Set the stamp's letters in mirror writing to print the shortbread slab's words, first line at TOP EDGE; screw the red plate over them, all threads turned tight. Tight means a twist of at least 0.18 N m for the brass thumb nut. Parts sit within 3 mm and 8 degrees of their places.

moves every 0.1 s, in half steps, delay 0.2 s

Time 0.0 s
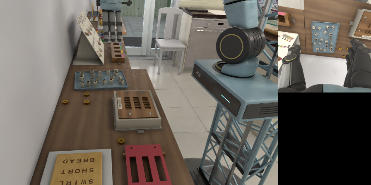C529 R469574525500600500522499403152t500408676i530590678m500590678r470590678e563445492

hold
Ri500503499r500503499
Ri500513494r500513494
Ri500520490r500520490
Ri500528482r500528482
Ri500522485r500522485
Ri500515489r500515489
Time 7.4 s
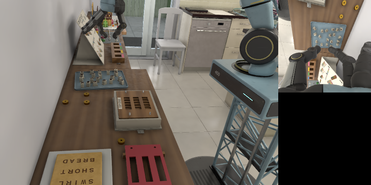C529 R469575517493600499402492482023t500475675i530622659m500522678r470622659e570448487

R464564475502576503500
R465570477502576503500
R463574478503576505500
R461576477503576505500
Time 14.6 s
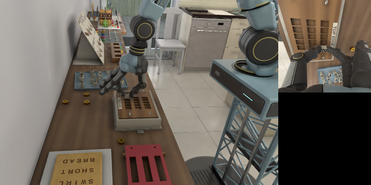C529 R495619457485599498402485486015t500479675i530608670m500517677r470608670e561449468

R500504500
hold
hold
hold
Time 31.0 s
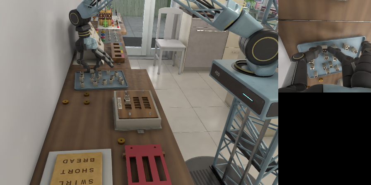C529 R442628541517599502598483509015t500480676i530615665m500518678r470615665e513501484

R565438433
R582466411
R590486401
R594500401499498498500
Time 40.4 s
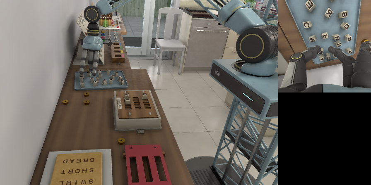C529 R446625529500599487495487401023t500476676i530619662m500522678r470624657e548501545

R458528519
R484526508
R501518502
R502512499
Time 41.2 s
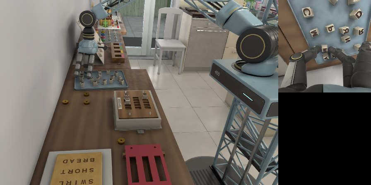C529 R439631532499599488493488401023t500476676i530619662m500522678r470624657e542509544

R500500500
hold
hold
R502498499
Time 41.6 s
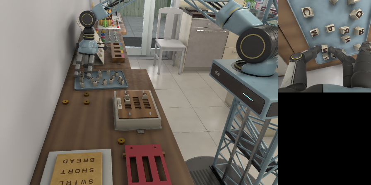C529 R439631532499599488493488401023t500476676i530619662m500522678r470624657e542509544

hold
hold
hold
Rt500501500m500498500
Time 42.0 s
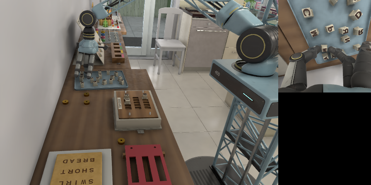C529 R439631532499599488493488401023t500476676i530619662m500522678r470624657e543508544

Rt500505500m500495500
hold
Rt500505500
Rt500502499i500505496m500495498r500498502
Rt500503499i500501499m500494498r500493506
R500498500t500504499i500498501m500492498
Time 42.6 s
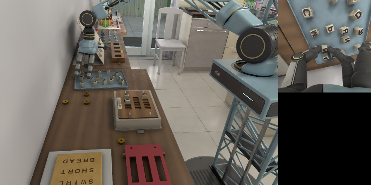C529 R439631532499599488493488401016t500479676i530619662m500518678r470624657e543508544

R500490500i500496503m500494498r500492506
R501476497i500497502r500492506
R505450492500504500500r500492506
R513428483500508500500i500502499r500492505e525452492
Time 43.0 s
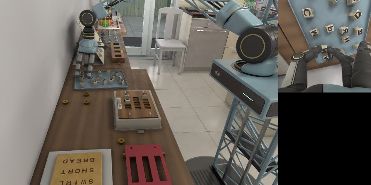C529 R439630532499599488493488401014t500479676i530613667m500517678r470617664e543508544

R530422461500520500500e535432484
R547436439500532500500e539416472
R561460414500542500500r500497502e538410458
R571482401499546498500
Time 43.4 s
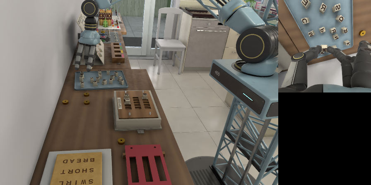C529 R443616527497599488483488402014t500480676i530613667m500517678r470608669e548498542

R575496396499550498500
R575500396499550498500
R576500394499552498500
R577500395497550499500
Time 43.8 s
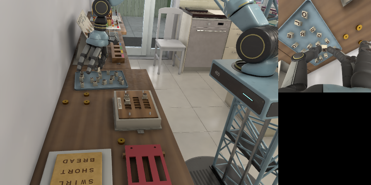C529 R457613507494599490451488414014t500480676i530614666m500517678r470605671e555479531

R575498396497550499500e519434416
R575500396499550498500e516440411
R575500396499552498500
R574500395499550498500
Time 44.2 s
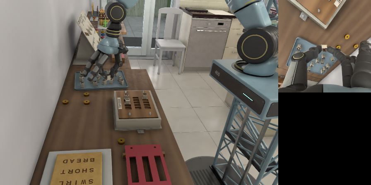C529 R475613482490599493420488441014t500480676i530614666m500517678r470605671e560460508

R569498402497548499500
R566500411499544498500
R555502425499536498500
R543506439499528498500
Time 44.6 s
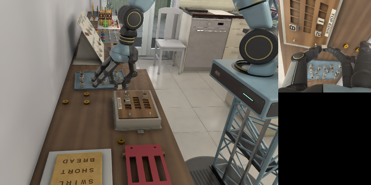C529 R488613464489599496406488469014t500480676i530614666m500517678r470605671e562453491

R527508463500518500500
R513508483499508498500
hold
hold
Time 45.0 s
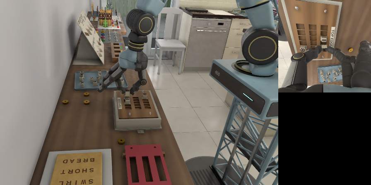C529 R496614453488599498402488486014t500480676i530614666m500517678r470605671e564448477

hold
R500500500500500500500
hold
hold
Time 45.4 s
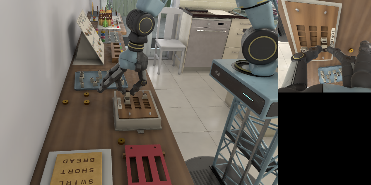C529 R496614453489599497402489486014t500480676i530614666m500517678r470605671e564449477

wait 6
R500502500
hold
hold
hold
R500508500
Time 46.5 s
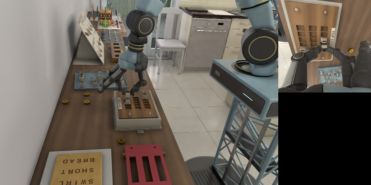C529 R496615453489599497402489486014t500480676i530614666m500517678r470605671e563449477

R499516498
R499520498
R499516498
R502512499
R500510500
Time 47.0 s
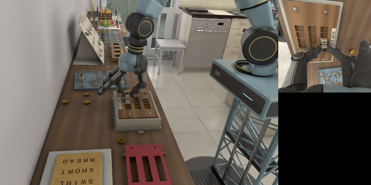C529 R496618453489599497402489486014t500480676i530614666m500517678r470605671e560450477

R499508503
R499506503
R500504500
R502504499
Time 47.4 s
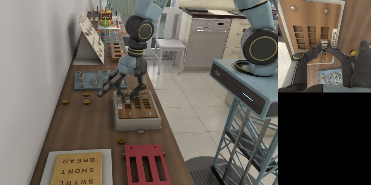C529 R496620453489599497402489486014t500480676i530614666m500517678r470605671e559451476

hold
R500500500
hold
hold
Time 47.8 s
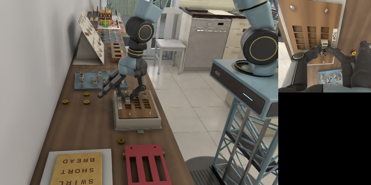C529 R496620453489599497402489486014t500480676i530614666m500517678r470605671e558452476

hold
R500504500t500502499m500498499
R500506500t500499500m500499500
Rm500501500
hold
R503504501t500498500m500501499
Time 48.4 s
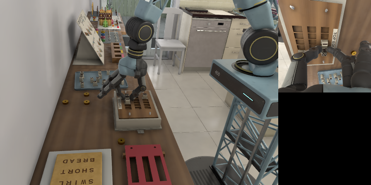C529 R496621453489599498402489486015t500480676i530614666m500518678r470605671e558452476

Rt500497500
R503502501t500496501m500501500
R500498500t500495501m500501500
R501488502t500494501
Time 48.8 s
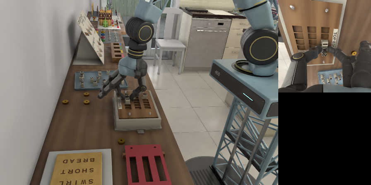C529 R496621453489599498402489486017t500480675i530614666m500520678r470605671e558452476

R499478503500502500500t500495501
R496468509500504500500t500499500i500504497r500508495
R487466522500510500500t500501500i500507494r500513491e526488517
R470476551501520502500t500502500i500508493r500515489e513496525
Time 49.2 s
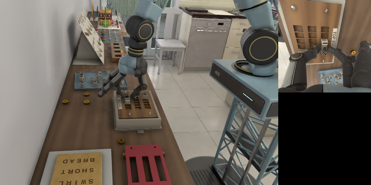C529 R496619453489599498402489487022t500475676i530614666m500521678r470605671e560451476

R455490576499530503500r500512491e496506528
R444500597499536503500r500508494e485514530
R438500607499540503500i500506494r500505496
R437498613501544502500
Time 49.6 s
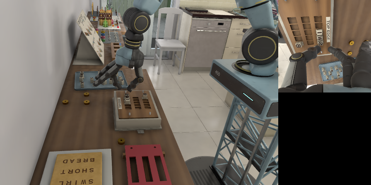C529 R490614463488599499401488500021t500476676i530618663m500521678r470620661e563450481

R435500614502544503500
R434510612502542503500
R435524609502542503500
R442540598502538503500
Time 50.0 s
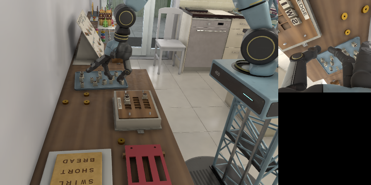C529 R478614486487599503405487530021t500476676i530618662m500521678r470624657e558454487

R451550581504532502500e445546521
R469542554504520502500
R484526528502510503500
R493510509502504503500
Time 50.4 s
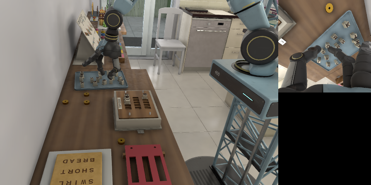C529 R466621506488599507417486554021t500476676i530619662m500521678r470624657e548463493

hold
hold
R502500499
hold
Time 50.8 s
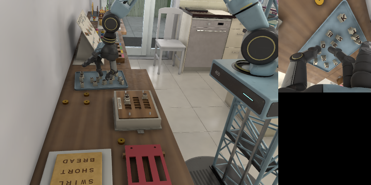C529 R464625510487599509420484558021t500476676i530619662m500521678r470624657e545466494

hold
hold
R501510497
R501520497499502498500
R502526499
